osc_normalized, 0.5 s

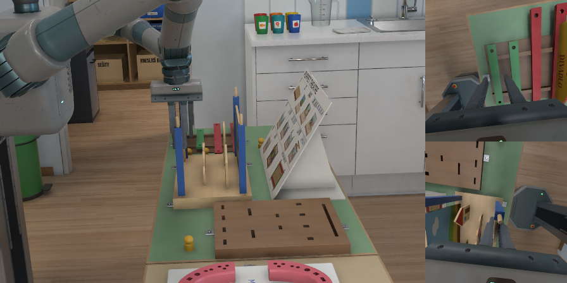R 422 -59 135, 0 0 -100, -100 1 0, 12. L 409 413 14, 0 0 -100, 100 0 0, 46. Base. Camera 501 -1658 660, 0 95 -31, 100 -2 -4

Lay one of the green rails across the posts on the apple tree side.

[0.000, 0.000, 0.000, 0.000, 0.000, 0.000, 0.81, -0.004, 0.005, -0.059, 0.000, 0.000, 0.000, 0.28, 0.000, 0.000, 0.000]
